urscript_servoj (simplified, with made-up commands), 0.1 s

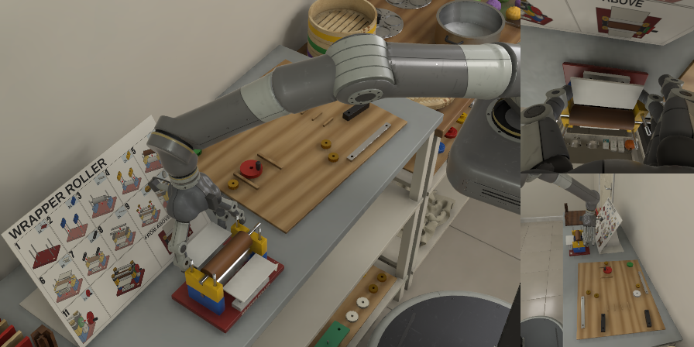R joints -50 68 -29 66 17 75 87, 584 390 98, -18 1 -98, -7 -100 0, 110, tips 0 -70 176, 30 95 176, 0 63 178, -30 95 176. Torso joints 913. Base. Camera -48 1265 1397, 34 -61 -71, -88 -47 -2
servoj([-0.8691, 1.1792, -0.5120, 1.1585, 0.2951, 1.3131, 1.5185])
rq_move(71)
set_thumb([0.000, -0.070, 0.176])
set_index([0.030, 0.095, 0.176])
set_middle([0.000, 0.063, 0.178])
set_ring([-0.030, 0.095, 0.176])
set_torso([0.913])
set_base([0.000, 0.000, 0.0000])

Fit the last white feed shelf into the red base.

servoj([-0.8641, 1.1908, -0.5062, 1.1513, 0.2998, 1.3120, 1.5165])
rq_move(96)
set_thumb([0.000, -0.059, 0.177])
set_index([0.030, 0.096, 0.176])
set_middle([0.000, 0.047, 0.178])
set_base([0.000, 0.000, -0.0001])
